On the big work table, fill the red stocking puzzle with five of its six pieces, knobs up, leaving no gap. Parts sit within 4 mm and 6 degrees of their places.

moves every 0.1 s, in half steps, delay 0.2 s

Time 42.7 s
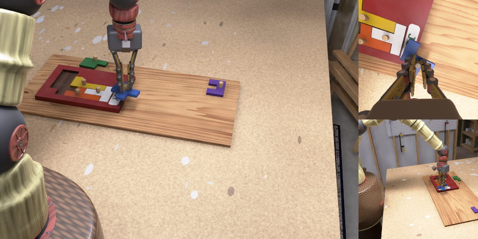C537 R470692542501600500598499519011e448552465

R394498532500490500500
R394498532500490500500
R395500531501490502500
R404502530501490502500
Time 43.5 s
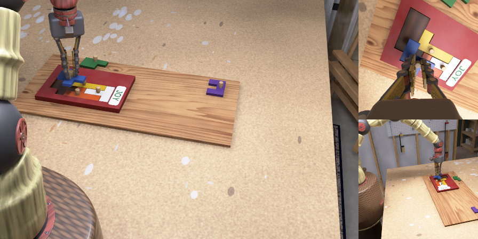C537 R428692555501600500595499532011e426558472

R487516501
R496514500
hold
R497502499
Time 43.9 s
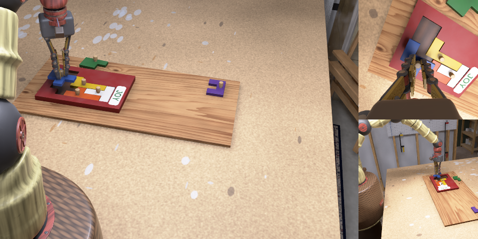C537 R423694557500600500594500534011e423560474

hold
hold
hold
R500520500499502498500
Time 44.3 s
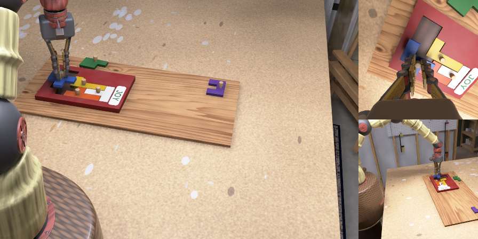C537 R423695557500600500594500534011e423561474

R501536502499504498500
R500538500
R498520501
R497510499
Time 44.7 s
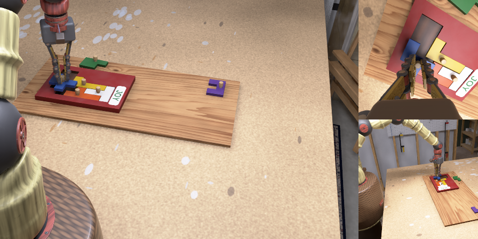C537 R423699557500600500595500533011e423563475

R496506497
R496508497
R496510500
R496516500
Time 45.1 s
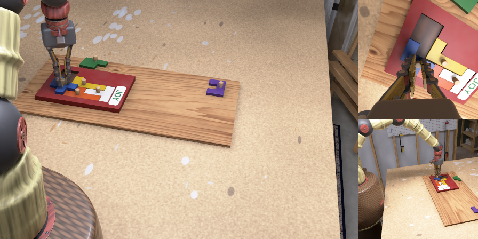C537 R423701557500600500595500533011e423565476

R497520499500500500500
R497514499
hold
hold
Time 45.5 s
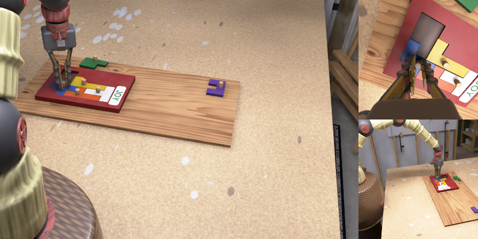C537 R423704557500600500595500532011e423567477

R496506497500500500515
hold
hold
hold
R497504499
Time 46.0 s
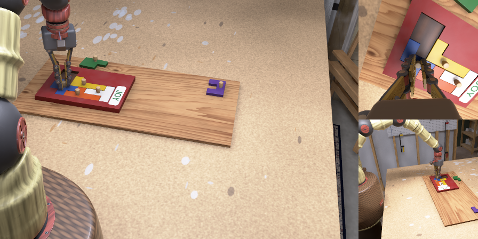C537 R423704557500600500595500532011e424567477

hold
hold
hold
R497488499
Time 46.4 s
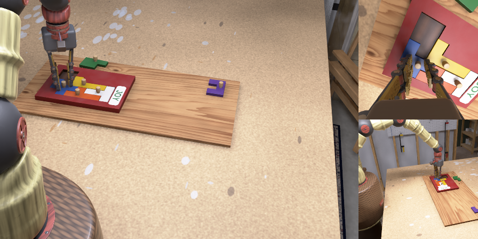C537 R423704557500600500595500532026e424567477

R496466500
R501454511502502499500
R508458527503504501500
R519476551505508502500
R528490573508512503500
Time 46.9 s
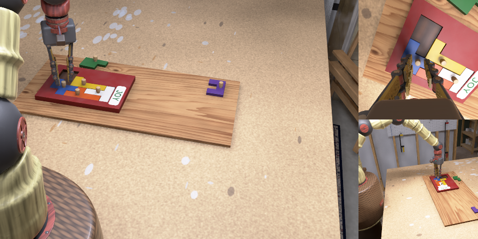C537 R423698558500600501595500532026e424563475

R534500586511516504500
R534502588512516503500
R534502586514516502500
R534502586513514500500
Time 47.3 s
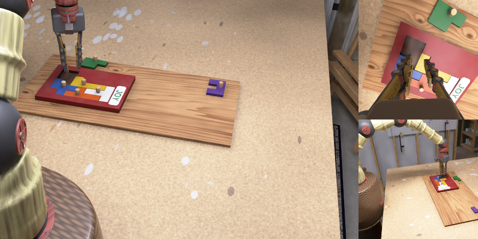C537 R429695572498600506597500524026e428568479

R532506582513514500500
R529508577512514501500
R524512561511512499500
R517516545509508500500
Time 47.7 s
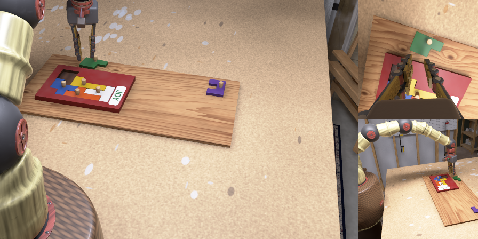C537 R437695590498599514599500514026e432580485

R507514525506504499500
R502508510
hold
hold
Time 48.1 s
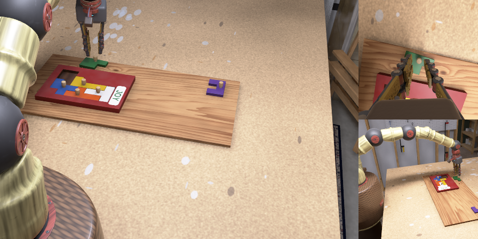C537 R441698600498598519600500508026e434590489

hold
R496516497
R496530497
R496538497
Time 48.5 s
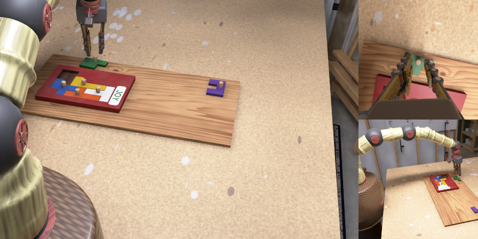C537 R441698601499598520600500508026e434590489

R496530497
R496516497
hold
hold
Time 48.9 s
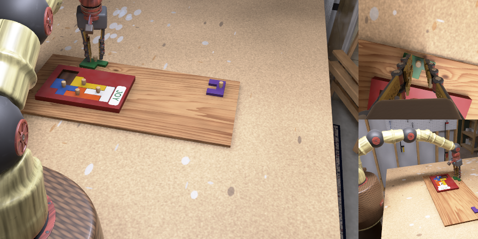C537 R441704601499598519600500508026e434594490

hold
hold
R498502496500500500474
hold
hold
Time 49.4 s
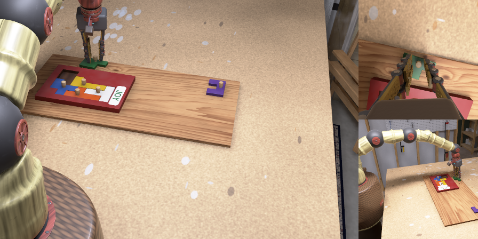C537 R441705601499598520600500508026e434594490

R497500499
hold
hold
hold
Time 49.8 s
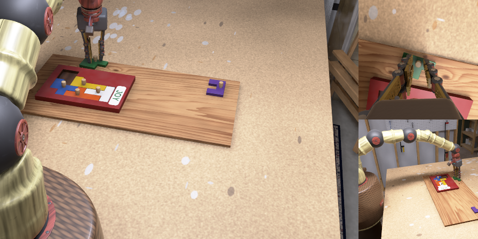C537 R441705601498598520600500508020e434594490

hold
hold
hold
R496484497
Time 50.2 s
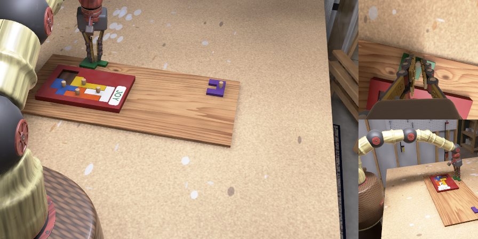C537 R441705601498598520600500508012e434594490

R496454497
R492436493500510500500
R486444480500524500500
R480468467500542500500
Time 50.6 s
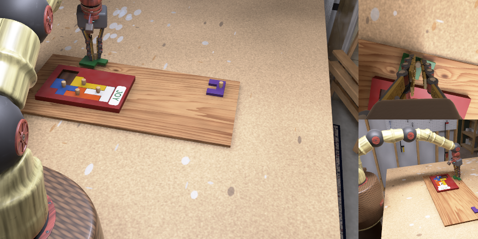C537 R441701601498598520600500508011e434591489

R473486457499558498500
R471498452497568499500
R469502448498572501500
R471500447500572500500
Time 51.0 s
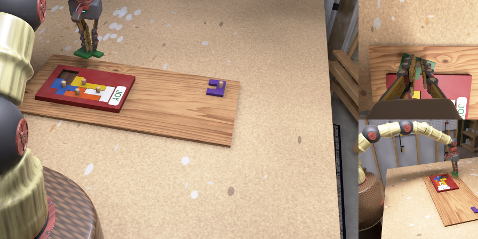C537 R438692595504598520598500480011e430579485

R471498447500572500500
R469498448498572501500
R470498450498574501500
R471500452499570498500
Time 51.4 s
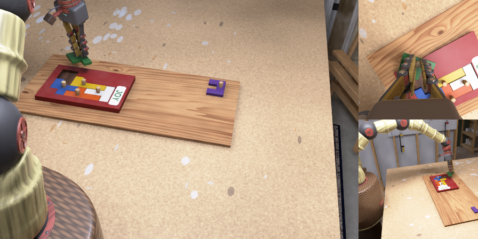C537 R433692585513598516576501435011e424572482

R474500455499564498500
R478502462500552500500
R483506473498538501500
R490514483498524501500
